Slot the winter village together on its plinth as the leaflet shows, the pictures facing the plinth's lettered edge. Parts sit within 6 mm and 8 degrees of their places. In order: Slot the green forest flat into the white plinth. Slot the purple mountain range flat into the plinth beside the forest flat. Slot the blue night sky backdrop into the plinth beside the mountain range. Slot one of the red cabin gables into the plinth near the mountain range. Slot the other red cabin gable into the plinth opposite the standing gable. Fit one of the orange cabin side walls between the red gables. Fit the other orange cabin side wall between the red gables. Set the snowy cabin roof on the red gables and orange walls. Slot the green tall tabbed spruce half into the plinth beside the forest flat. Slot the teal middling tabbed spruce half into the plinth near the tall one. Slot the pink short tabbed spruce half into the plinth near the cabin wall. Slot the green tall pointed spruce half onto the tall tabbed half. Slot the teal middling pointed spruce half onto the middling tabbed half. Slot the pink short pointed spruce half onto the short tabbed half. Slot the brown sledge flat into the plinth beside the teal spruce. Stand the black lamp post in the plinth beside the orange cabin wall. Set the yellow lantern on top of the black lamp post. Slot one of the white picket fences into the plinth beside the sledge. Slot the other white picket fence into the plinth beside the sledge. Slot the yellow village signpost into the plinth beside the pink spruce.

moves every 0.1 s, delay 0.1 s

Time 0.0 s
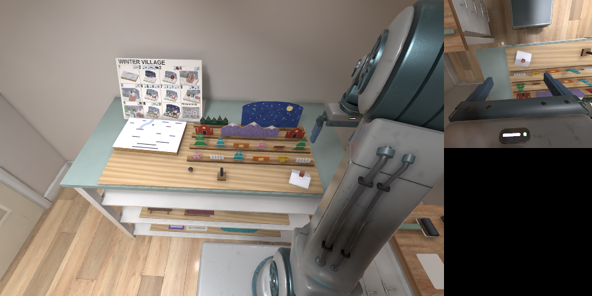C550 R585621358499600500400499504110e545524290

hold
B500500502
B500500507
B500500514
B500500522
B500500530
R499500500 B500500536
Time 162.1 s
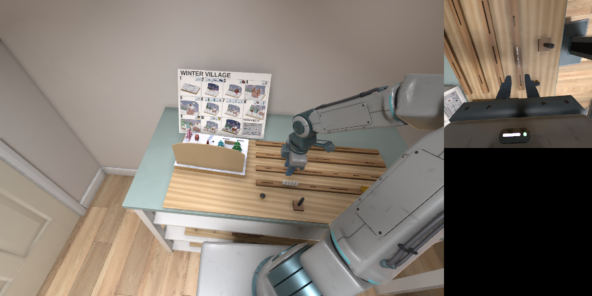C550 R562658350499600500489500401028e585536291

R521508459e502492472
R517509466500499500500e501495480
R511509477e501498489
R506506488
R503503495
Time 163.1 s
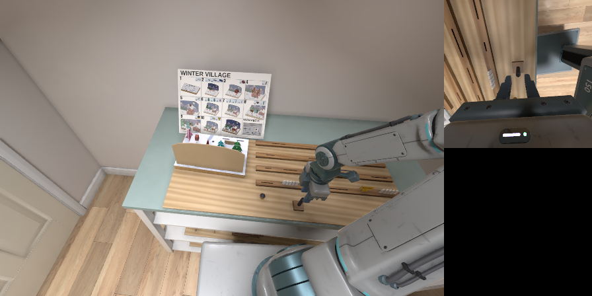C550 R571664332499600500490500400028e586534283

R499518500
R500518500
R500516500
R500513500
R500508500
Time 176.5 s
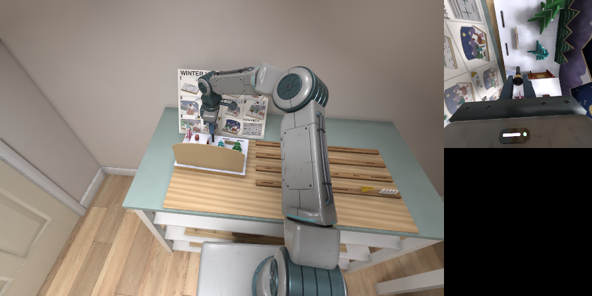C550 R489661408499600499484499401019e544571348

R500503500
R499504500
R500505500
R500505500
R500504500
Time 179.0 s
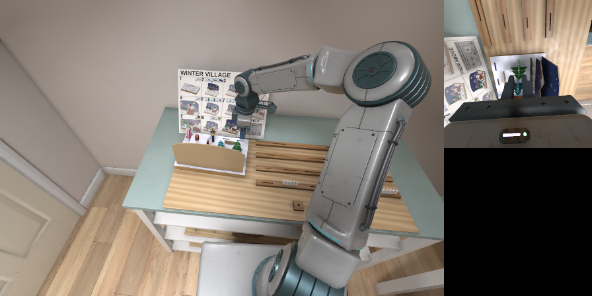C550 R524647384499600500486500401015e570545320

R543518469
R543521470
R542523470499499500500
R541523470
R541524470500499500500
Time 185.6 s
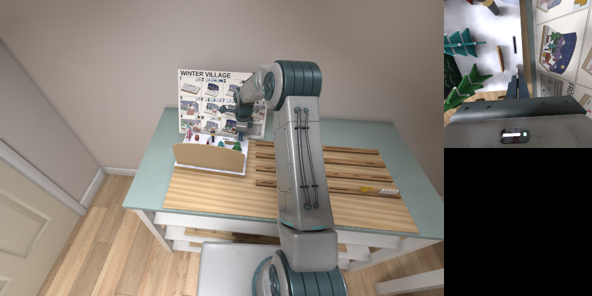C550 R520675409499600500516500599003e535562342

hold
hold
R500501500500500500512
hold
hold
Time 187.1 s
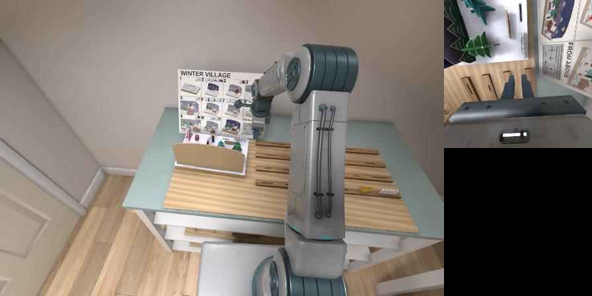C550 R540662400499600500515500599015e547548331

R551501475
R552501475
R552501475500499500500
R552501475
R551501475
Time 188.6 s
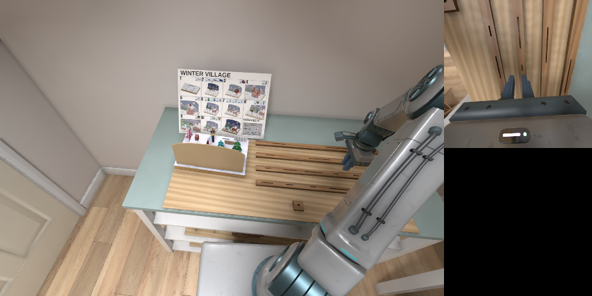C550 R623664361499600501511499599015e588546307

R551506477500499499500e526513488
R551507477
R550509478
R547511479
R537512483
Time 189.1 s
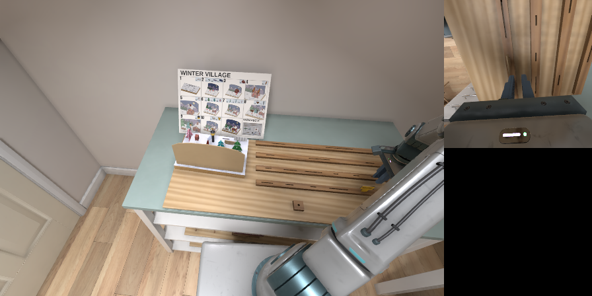C550 R650668350499600501510499599015e602554302

R525512488500499500500
R514509494
hold
hold
hold
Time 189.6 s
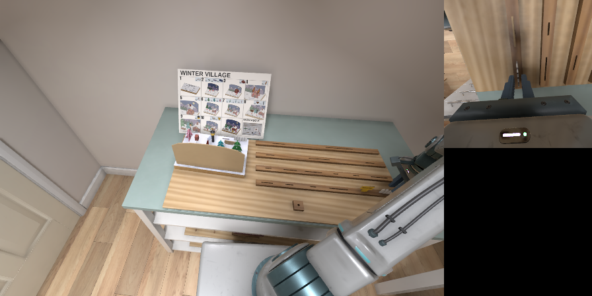C550 R659672345499600501509499600015e607559301

hold
R500506500
R499512500
R499515500
R500513500
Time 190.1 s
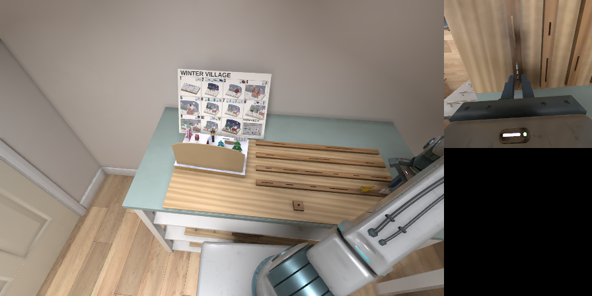C550 R659675345499600501509499600015e608561302

R500509500
R500504500500500500486
hold
hold
hold
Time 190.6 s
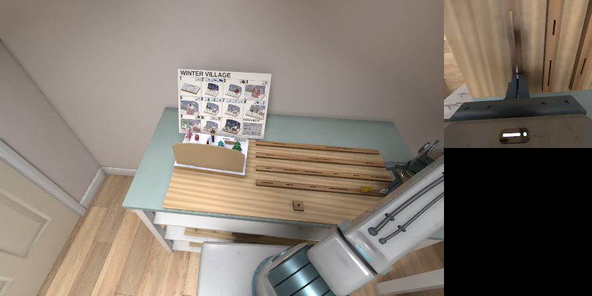C550 R659679345499600501509499600003e609562302

R500498500
R500489500
R499479501
R493468504500499500500
R485464509500495500500
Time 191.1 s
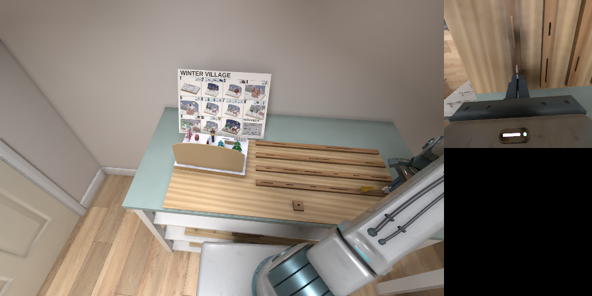C550 R658671346499600501509499600003e605557301

R474470516499485500500e483479496
R463480522499475500500
R457489527500471500500
R454494530500471500500
R453497530500471501500
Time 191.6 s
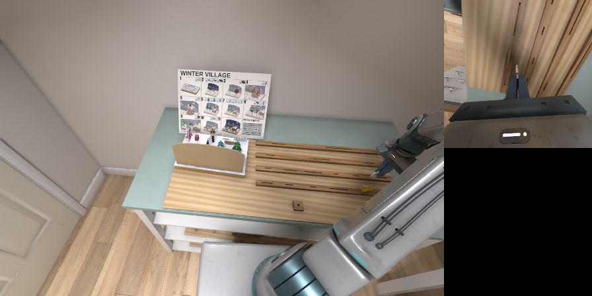C550 R639661358500600501468499595003e596549302

R453497530500472501500
R453496529500472500500
R453496529500472500500
R453497529500472500500e490499510
R454497530500471501500
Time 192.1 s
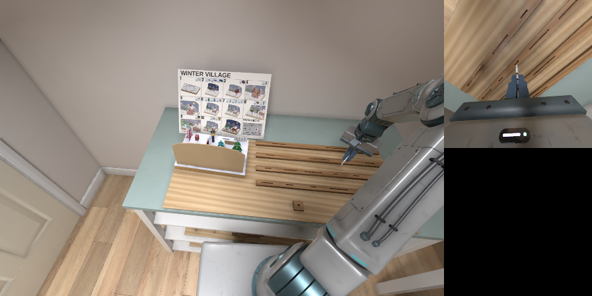C550 R614659373499600500425499566003e589547308

R453497529500471501500
R452497528501470500500
R451497527501469500500
R451497526500469500500
R452497526500468500500
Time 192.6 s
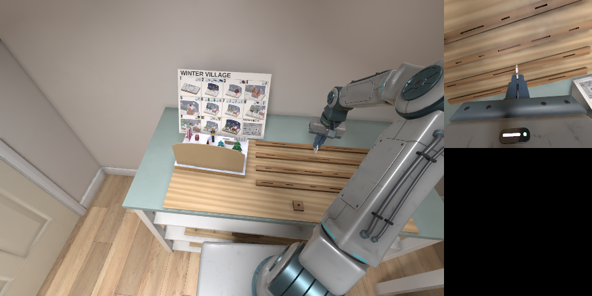C550 R588657387499600500401499516003e583548315

R451498525500468500500e492509517
R450499523500469500500e491510518
R450499522500472500500e488509519
R448499521500474500500e486509519
R448499520501476500500
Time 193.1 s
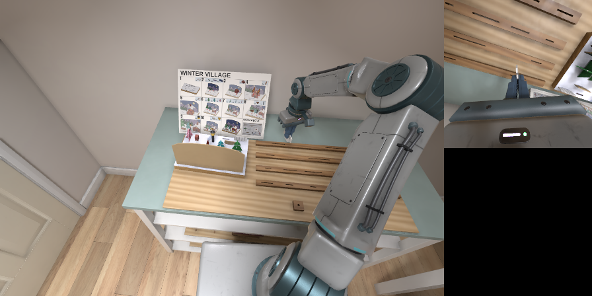C550 R562656399499600500408499462003e577553325

R447501517501476500500
R447501516500475500500
R446501514500473500500
R447502512500473500500
R446502510500472500500e481516519
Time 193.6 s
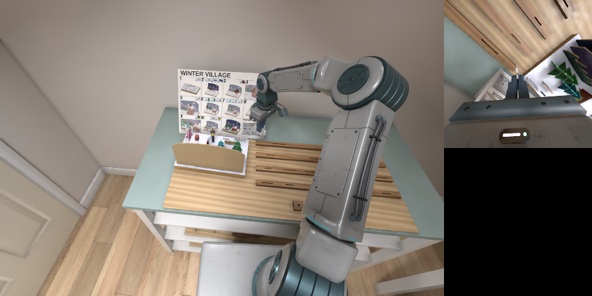C550 R534657407499600500435499424003e567559335

R446503510500472500500
R448507510500470500500
R452511509501470500500
R462518507501478500500
R472523505500488501500
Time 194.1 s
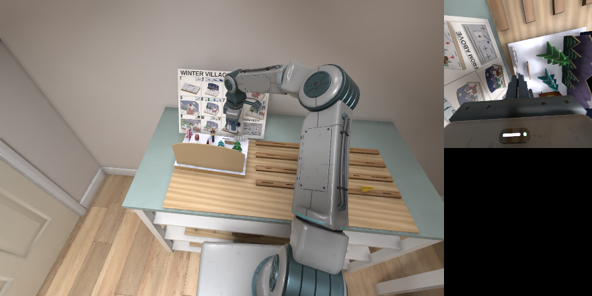C550 R508661411500600500480500402003e555569345

R484523503
R493519501500499500500
R498510500
hold
hold
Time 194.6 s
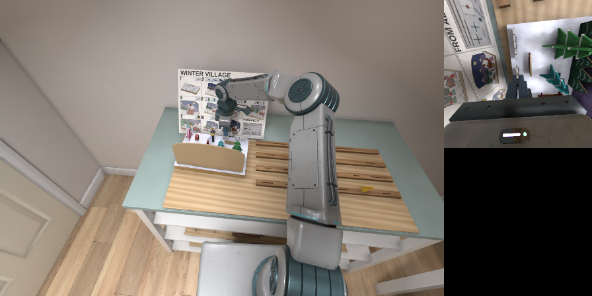C550 R503669412499600500484499401003e552574349

hold
R501501500
R501503500
R501505500
R500506500
R500506500
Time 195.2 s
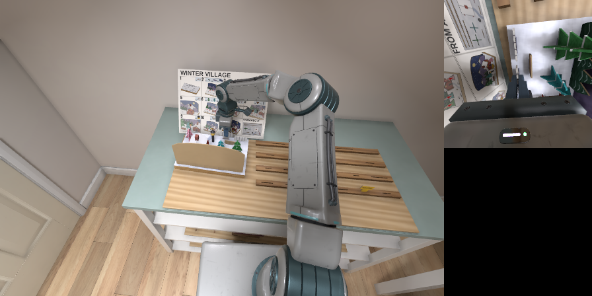C550 R504671412499600499484499401003e552575349

R500505500
R500506500
R500508500
R500507500e502505502
R500505500e503504501
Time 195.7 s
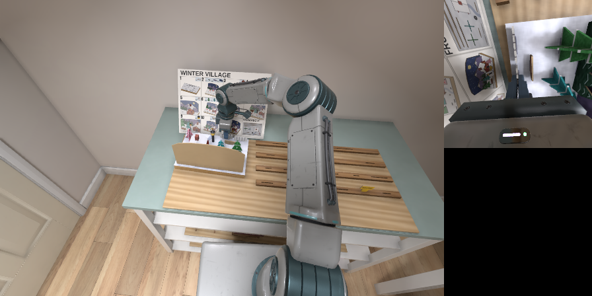C550 R504675412499600499484499401003e552577350

hold
hold
R500500500500500500512
hold
hold
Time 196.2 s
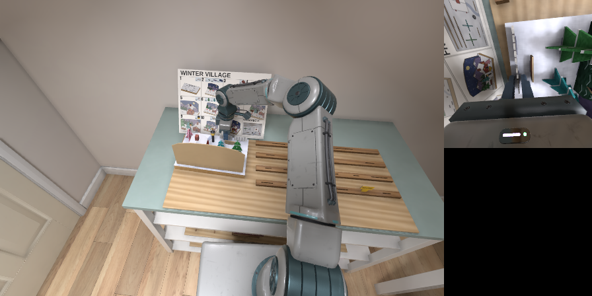C550 R504675412499600500484499401015e552577350

hold
R500498500
R501490499
R504480498
R513471494
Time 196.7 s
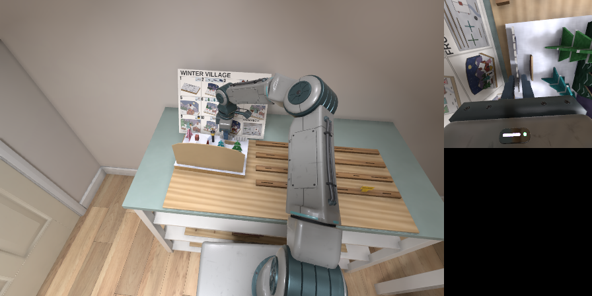C550 R504671412499600500484500401015e553575349

R523468489
R535474483
R543484478e533477477
R548494476500499500500
R550500475
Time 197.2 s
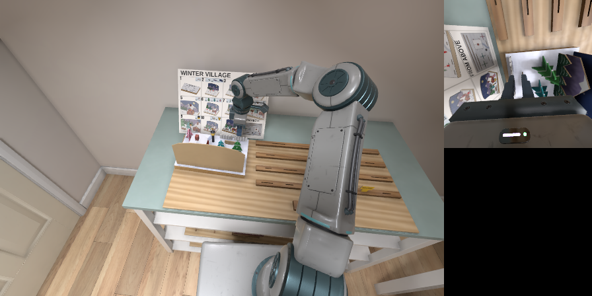C550 R523661403499600500485500401015e567562338

R549503475499499500500
R549503475
R550503476e530490474
R550503475500499500500e529492473
R549503475e527492473
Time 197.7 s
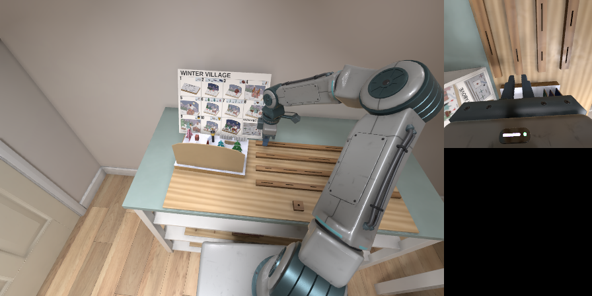C550 R549662390499600500486500401015e583555324

R549503475e525493473
R549503476500499500500
R549503475
R549503475
R549503475
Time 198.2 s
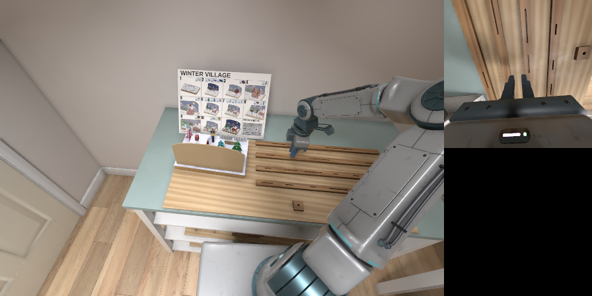C550 R575664377499600500487500401015e595552309

R550503475500499500500
R550503475e521503472
R549503475499499500500e521505472
R549503475e518505473
R549503476e516505474
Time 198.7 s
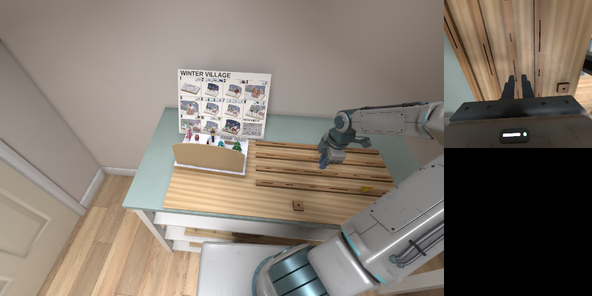C550 R602665364499600500489500401015e605553294

R550503476e516506474
R550503476500499499500e516507475
R549503476
R546504477500499500500
R542505480
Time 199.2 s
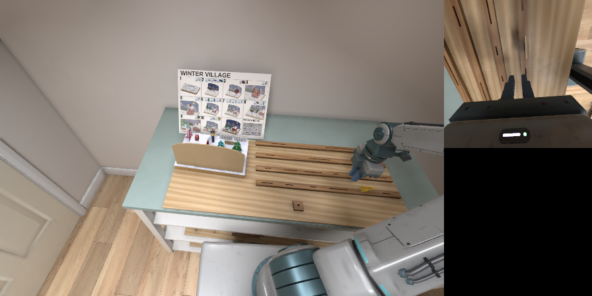C550 R628667352499600500490500400015e614558282

R531506485
R519507491
R509505496
hold
hold
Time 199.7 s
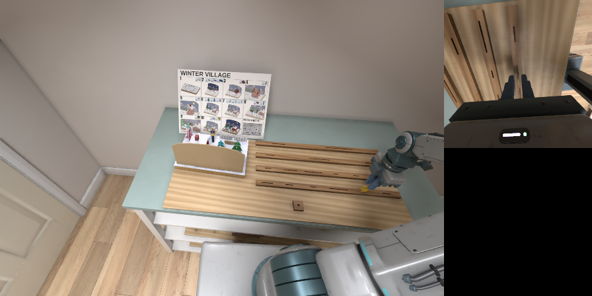C550 R637670347499600500490500400015e617561278

hold
hold
R500506500
R500512500
R500515500
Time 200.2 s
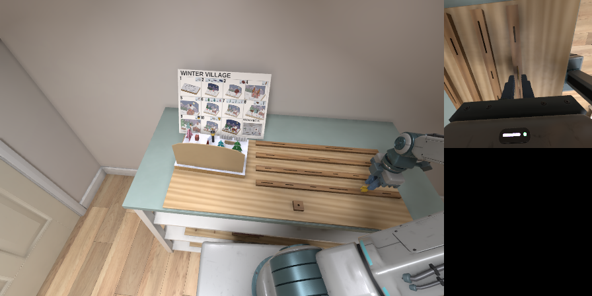C550 R637672347499600500490500400015e617562279

R500513500
R500508500
R500504500500500500486
hold
hold
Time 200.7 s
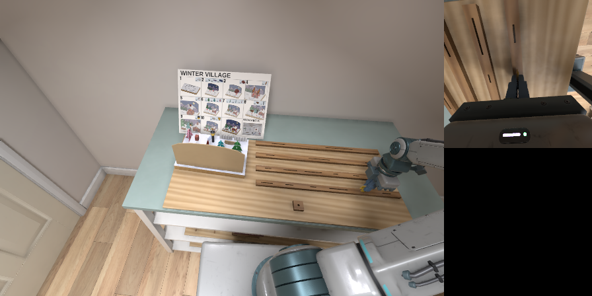C550 R637676347499600500490500400003e619564280

hold
R500498500
R500490500
R499480500e495491493
R494475503500503500500e492487495
R486476507500508500500e488484501
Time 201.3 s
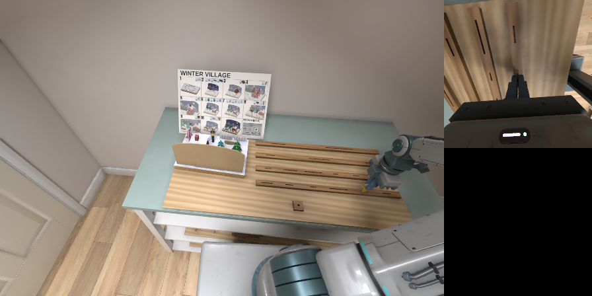C550 R637671347499600500490500401003e616560278

R473482514500516500500e483481511
R461488519500522500500e480481519
R455491522500526500500e477481524
R452491523500528500500e475482525
R451491524500528500500
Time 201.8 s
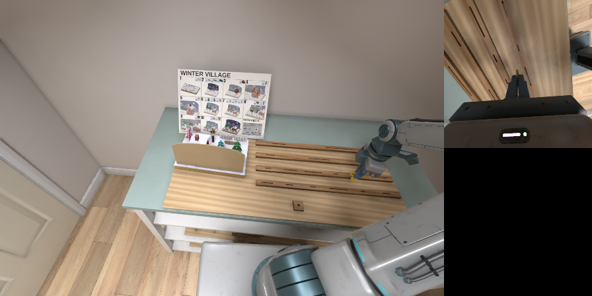C550 R619663356499600500456500410003e605550288

R450491524500528500500
R451491524500529501500
R451491523500529501500
R451491524500529500500
R450490524500528500500
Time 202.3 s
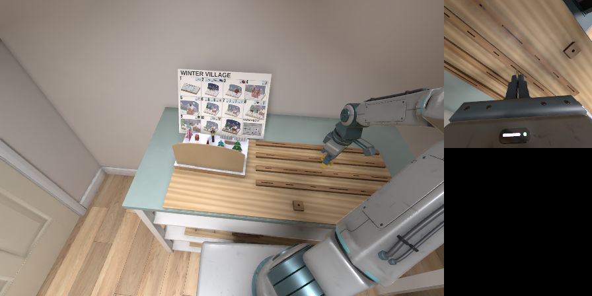C550 R593658368499600500417499445003e589543301

R451490524500529500500
R452491523500529500500e473496520
R451492524500530501500
R450492524500531501500
R450492523500532500500
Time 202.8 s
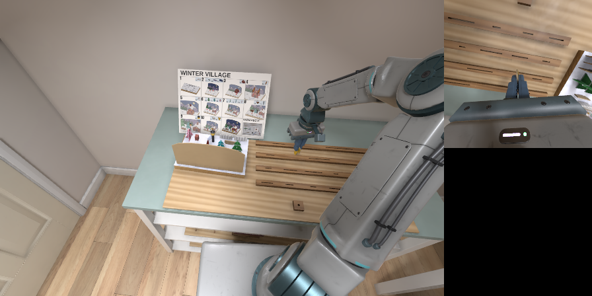C550 R567653380499600500400499495003e574541313

R450492523500533500500
R451493523501534500500
R451493522501535500500
R450494522500535500500e470505518
R450494522500533501500e472508518
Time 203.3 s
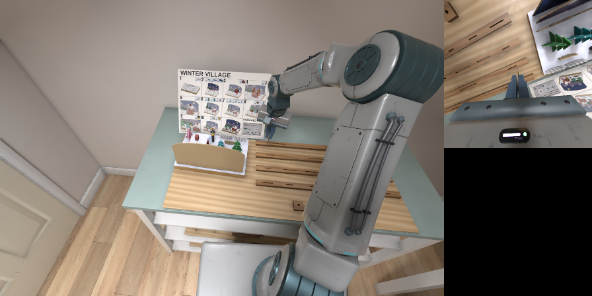C550 R540649392499600500416499554003e556542322

R450496522500528501500e471510518
R450496521501523500500e470511517
R449497521501521500500
R449499520500521500500
R449501519500523500500
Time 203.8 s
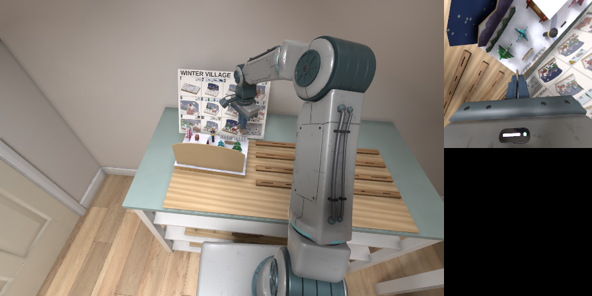C550 R514647403499600500450499586003e540548332

R448502519501526500500
R448504518501529500500
R449508517500530500500
R455516515500528500500
R463524512501525500500
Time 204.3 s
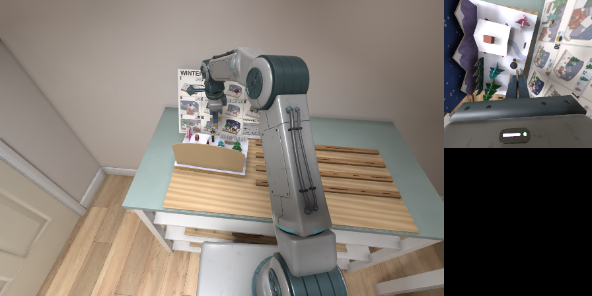C550 R486650412499600499497501600003e520561339

R475532508501515500500e482527513
R484536505501506501500
R492531503500501501500
R497521502
R500510500
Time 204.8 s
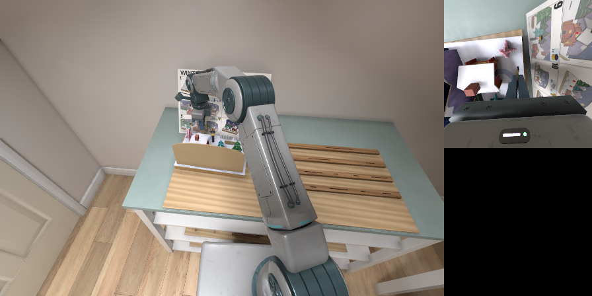C550 R476666415499600500516501599003e514572345

R501503500
hold
hold
R501501500
R501502500
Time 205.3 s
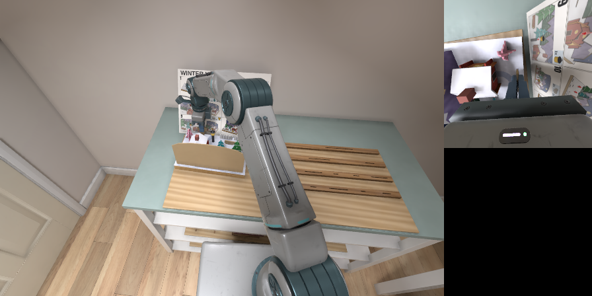C550 R476668416499600500516500599003e514573345

R501505500
R500506500
R500506499
R500505500
R500507500
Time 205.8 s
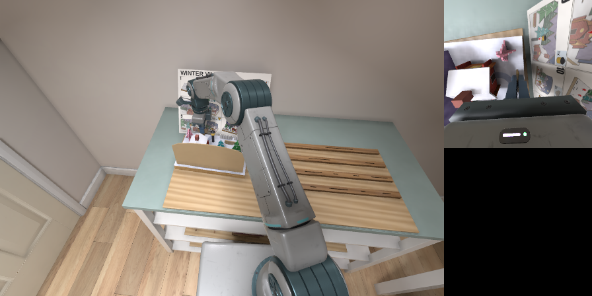C550 R476671416499600500516500599003e514574346

R500508500
R500506500
R500504500
hold
hold
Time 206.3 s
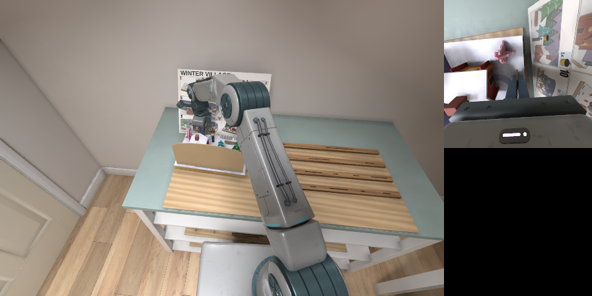C550 R476673416499600500516500599003e513575346

R500501500500500500512
hold
hold
hold
R500498500
R500490500
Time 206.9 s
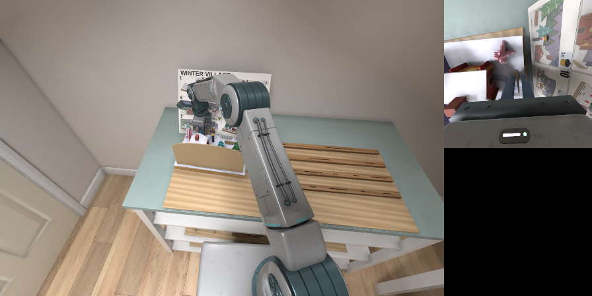C550 R476673416499600500516500599015e513575346

R500479500
R501465500
R501455500500500500540
R501449496500500500540
R500449490500500500540
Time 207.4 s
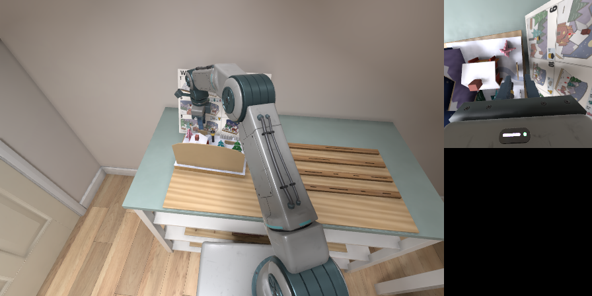C550 R477655415499600500516500599055e515566341

R500454478500500500540e508466479
R500461467500500500540e510462473
R502465459500500500515e511459468
R503467457
R505471459
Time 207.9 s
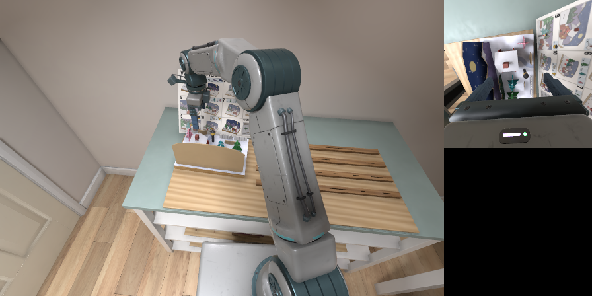C550 R477634398499600501516500599110e520546326

R505476464
R504485474
R502494483
R501499491
hold
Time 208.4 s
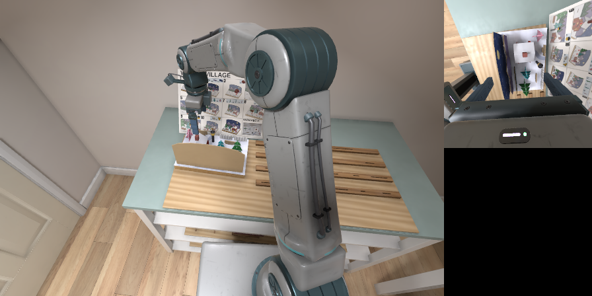C550 R479627385499600500516500599110e523537315

hold
hold
hold
hold
hold
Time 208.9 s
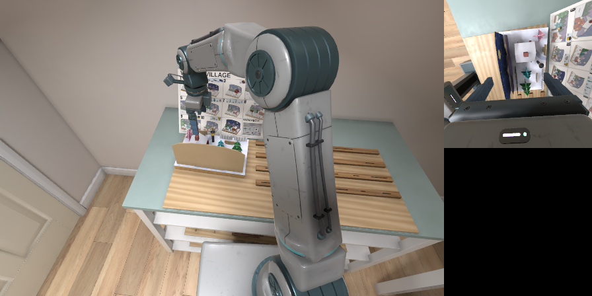C550 R479627385499600500515500599110e523537315

hold
hold
hold
hold
hold
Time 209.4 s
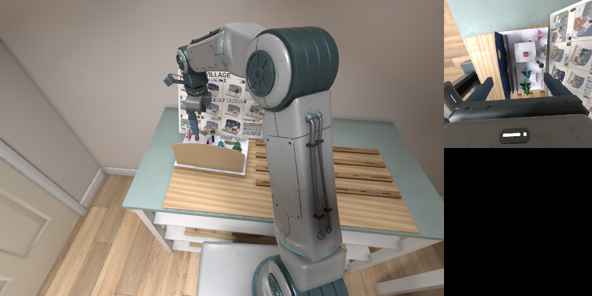C550 R479627385499600500515500599110e523537315

done
